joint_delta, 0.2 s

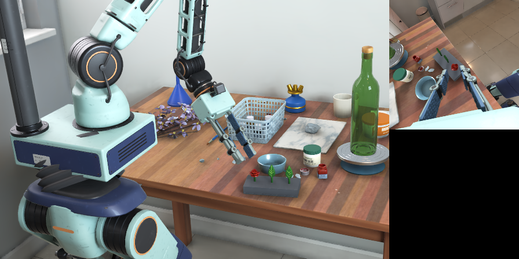R joints 37 42 22 138 91 -56 -4, 266 -259 94, -22 -63 -75, -95 32 0, 35. Torso joints 324. Base. Camera -1011 -832 745, 81 45 -38, 46 -88 -7

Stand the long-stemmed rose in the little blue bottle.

R502505495498492502503500 B500500500
